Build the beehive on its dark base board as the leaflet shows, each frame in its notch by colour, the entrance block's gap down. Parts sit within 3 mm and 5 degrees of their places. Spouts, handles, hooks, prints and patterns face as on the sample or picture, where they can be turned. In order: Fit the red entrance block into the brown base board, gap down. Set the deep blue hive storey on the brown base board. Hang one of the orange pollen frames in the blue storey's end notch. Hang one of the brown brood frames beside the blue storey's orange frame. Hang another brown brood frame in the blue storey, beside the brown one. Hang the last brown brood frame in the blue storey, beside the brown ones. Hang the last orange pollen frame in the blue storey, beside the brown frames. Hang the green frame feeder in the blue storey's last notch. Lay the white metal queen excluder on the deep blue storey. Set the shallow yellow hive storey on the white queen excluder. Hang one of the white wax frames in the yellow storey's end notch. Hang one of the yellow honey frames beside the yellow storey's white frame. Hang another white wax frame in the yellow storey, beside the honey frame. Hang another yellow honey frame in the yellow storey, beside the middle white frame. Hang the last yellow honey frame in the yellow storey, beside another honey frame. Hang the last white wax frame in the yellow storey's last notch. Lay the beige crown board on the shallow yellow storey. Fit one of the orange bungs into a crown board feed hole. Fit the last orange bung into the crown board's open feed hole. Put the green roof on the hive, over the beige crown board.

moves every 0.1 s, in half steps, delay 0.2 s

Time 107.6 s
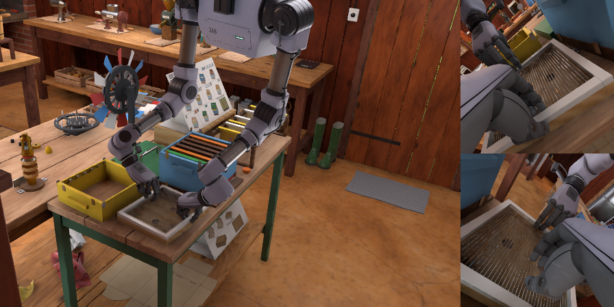C527 R443725586513599492584485448023t515528624i522566625m505566625r489540566l473537559e466640645 L482732566487599507584515447014t514470625i521442625m505442625r489460566l473462559e546639597

Li499513495m500514493r500500497
Lt504471488r500500497l500500498
Lr500500497l500500498
Lr500500497l500500498
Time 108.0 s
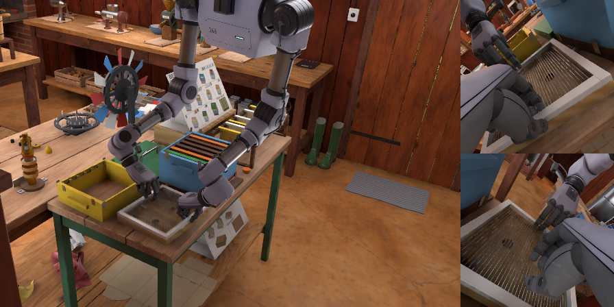C527 R444725586513599492584485448023t515528624i522566625m505566625r489540566l473537559e466640645 L482732566487599508584515447010t514467624i521443624m505443624r489460562l473462556e546639597

hold
L518502492r500499498l500499498
L537500479
R498500512 L549502471
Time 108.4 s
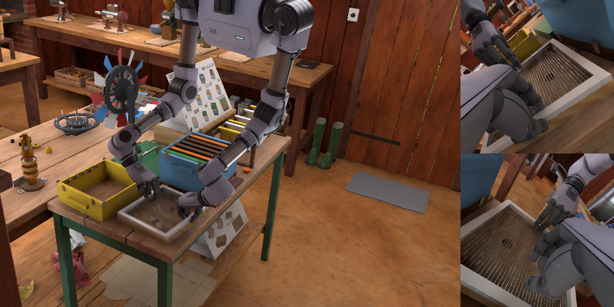C527 R443725586513599492584485448023t515528624i522566625m505566625r489540566l473537559e466640645 L482732566487599508584515447010t514467624i521443624m505443624r489460558l473462554e546639597

R491500524 L544502471t504472488r500499498l500499499
R487512529500502500500 L527502484
R492528523 L513502494
R498532512
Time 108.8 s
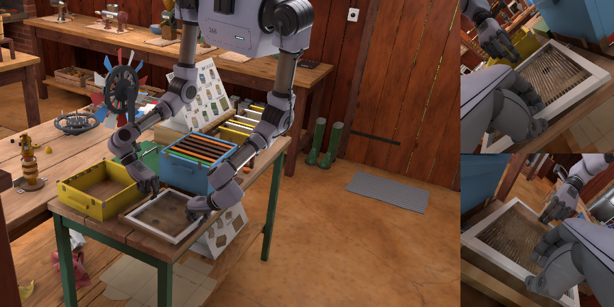C527 R442725589513599492584485448023t515528624i522566625m505566625r489540566l473537559e466640647 L491732561487599508584515447010t514467624i521442625m505443625r488458556l472461552e553640594

R499526504t500501500i500499500
R499518502t500505500i500496500m500496500
R499520502m500497501
Rt500504500m500497501
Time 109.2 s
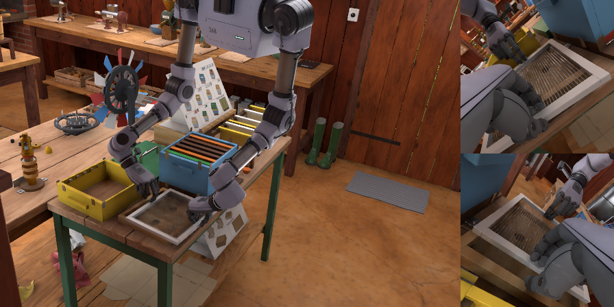C527 R442730591514599492583484447022t515528624i522566625m505565624r489540566l473537559e463640647 L491732560487599508584515447010t514467624i521442625m505443624r488458556l472460552e554640593

R497518503t500504500i500497500m500497501
Rt500504500i500496500m500497501
Rt500504500m500496501
hold
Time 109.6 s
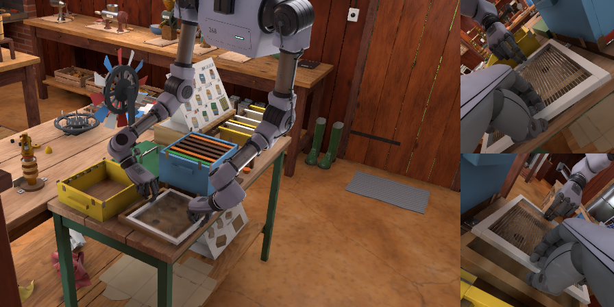C527 R442730591515598491583483448014t515534624i522564625m505563624r489540566l473537559e462640647 L491732560487599508584515447010t514467624i521442625m505443625r488458556l472460552e554640593

Ri500496500
Ri500495500m500496500
hold
Ri499494500m500495500
hold
Ri499493499m500496500
